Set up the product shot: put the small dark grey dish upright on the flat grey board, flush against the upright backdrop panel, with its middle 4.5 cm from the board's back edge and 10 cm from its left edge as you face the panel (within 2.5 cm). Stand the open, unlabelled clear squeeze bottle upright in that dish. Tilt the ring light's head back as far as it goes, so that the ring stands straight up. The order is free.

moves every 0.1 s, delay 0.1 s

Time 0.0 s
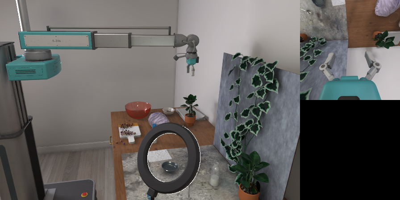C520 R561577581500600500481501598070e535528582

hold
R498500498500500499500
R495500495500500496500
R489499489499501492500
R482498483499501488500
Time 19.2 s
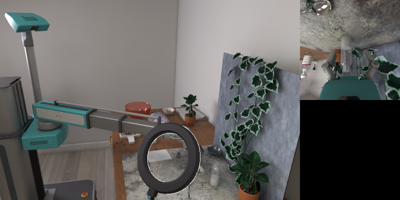C520 R569676494553582480534501594065e520636513

hold
R500500500500500500500
hold
R501500500
R505500498
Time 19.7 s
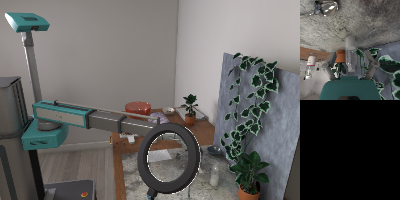C520 R568676492553582479537500593065e519636512

R510500496
R519500493
R526500491500500500493
R528500490
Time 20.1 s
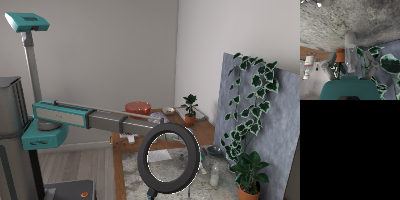C520 R574676489553582479537500593065e524636510

R525500491500500500491
R517499493
R510499496
R503499498
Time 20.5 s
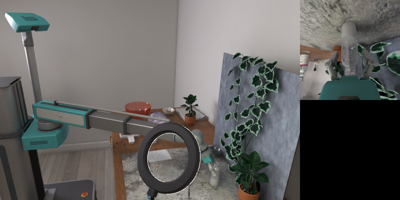C520 R584676486553582479537500593056e534636506

hold
R500500500500500500481
hold
hold
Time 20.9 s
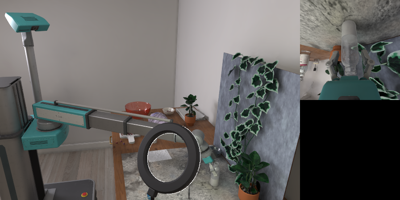C520 R584676486553582479537500593051e535636506

hold
hold
R500499500500500500497
hold
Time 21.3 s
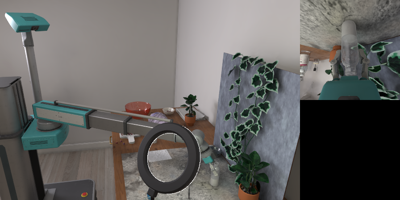C520 R584676486553582479537500593039e535636506

hold
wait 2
R500497500
R500491500e499491500
R499482500e499484500
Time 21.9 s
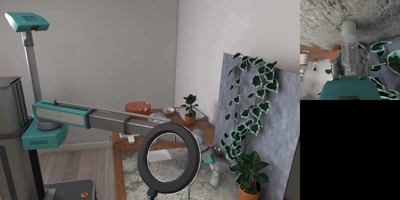C520 R584675486553582479537500593038e535636506

R499477500e499478500
R500476500e499477500
R500481500e500482500
R500490500
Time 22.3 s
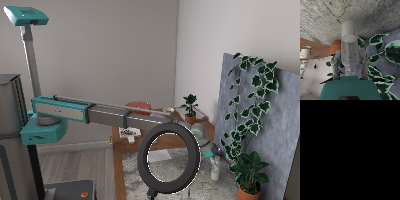C520 R584666486553582479537500593038e535627506

hold
hold
hold
hold
R500500504500499499500
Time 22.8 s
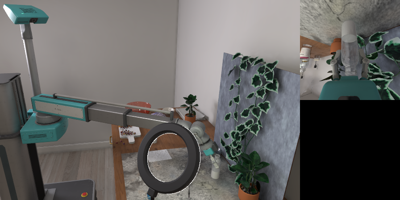C520 R584665486553582479537500593038e535625506

R501500510
R503500519500498500500
R505499527500496500500
R506499537500495500500
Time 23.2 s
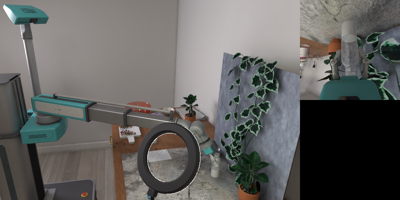C520 R585665490554582480535500594038e535625509

R506499545500494500500
R507500549500494501500
R507500551500494500500
R508499552500494500500
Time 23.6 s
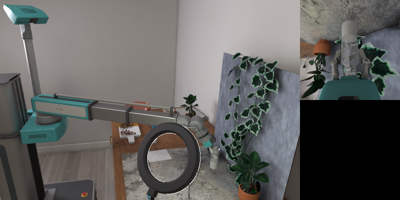C520 R588665508555582484527500596038e537625523

R507499551500493500500
R508499551500493500500
R508499549501494500500
R510499545501495500500
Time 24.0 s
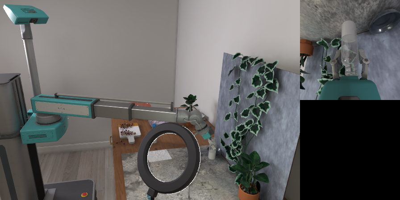C520 R591665530557582489518500598038e539625541

R512500540500495500500
R514500533500496500500
R515500527
R514500520500499500500
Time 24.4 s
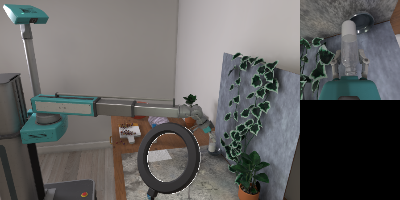C520 R596665548557582494511500599038e543625555

R512500513
R509500507
R505500504
R502500503
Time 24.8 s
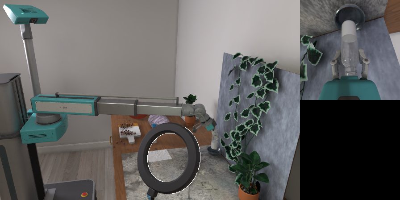C520 R601665554557582494510500599038e549625560

hold
hold
hold
R500502500
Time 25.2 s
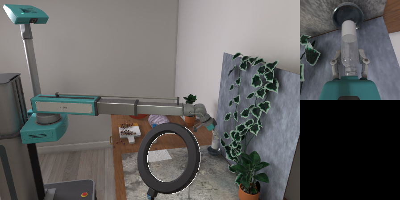C520 R602665555557582494510500599038e549625561

R500509500e500510500
R500517500e500517500
R500521500e500521500
R500520500e500520500
